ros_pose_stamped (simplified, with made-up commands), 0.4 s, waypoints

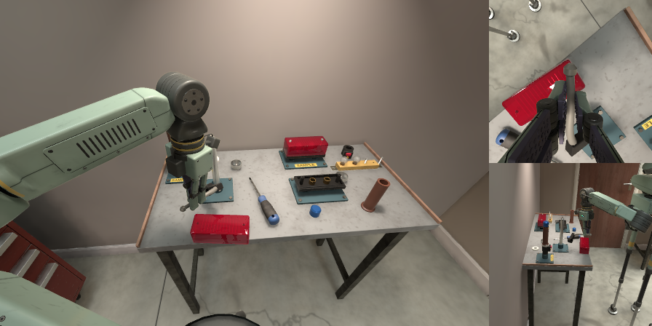R 574 10 967, -6 8 -99, 77 64 1, 9. Base. Camera 238 -23 1344, 74 -20 -65, -27 -96 0
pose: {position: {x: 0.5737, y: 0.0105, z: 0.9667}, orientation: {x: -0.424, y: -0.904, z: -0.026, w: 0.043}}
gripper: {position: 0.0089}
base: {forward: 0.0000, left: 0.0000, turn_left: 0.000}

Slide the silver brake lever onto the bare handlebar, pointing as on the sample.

pose: {position: {x: 0.5884, y: 0.0442, z: 0.9896}, orientation: {x: -0.232, y: -0.962, z: -0.046, w: 0.136}}
gripper: {position: 0.0065}
base: {forward: 0.0001, left: 0.0000, turn_left: 0.000}
